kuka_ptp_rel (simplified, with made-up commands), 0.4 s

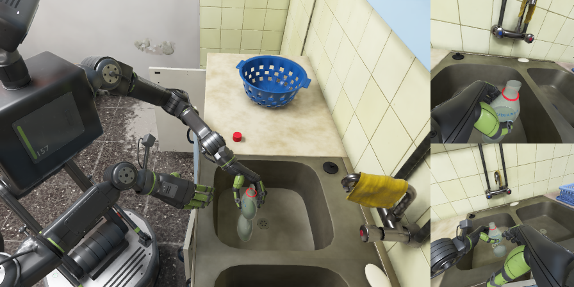R joints 78 17 -86 111 -145 56 -64, 442 159 141, -6 72 -70, 100 9 0, 95, tips 15 -8 124, 22 102 125, 4 102 126, -13 102 122, -27 98 106. L joints 18 46 -25 105 -157 48 -87, 571 272 17, 47 -56 -68, -76 -65 0, 43, tips 15 -17 124, 21 -74 125, 4 -76 126, -13 -75 122, -28 -70 109. Torso joints 363. Camera 774 -253 837, -38 59 -71, 82 57 3

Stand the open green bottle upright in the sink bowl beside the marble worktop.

R: PTP_REL {A1 0.00, A2 -0.04, A3 -0.02, A4 -0.17, A5 0.08, A6 -0.10, A7 -0.08}
R: GRIP(94.7)
L: PTP_REL {A1 -0.14, A2 -0.30, A3 -0.14, A4 -0.53, A5 -0.40, A6 -0.70, A7 0.05}
L: GRIP(27.5)
L: SET_thumb({thumb_x -1.8, thumb_y 0.0, thumb_z -0.9})
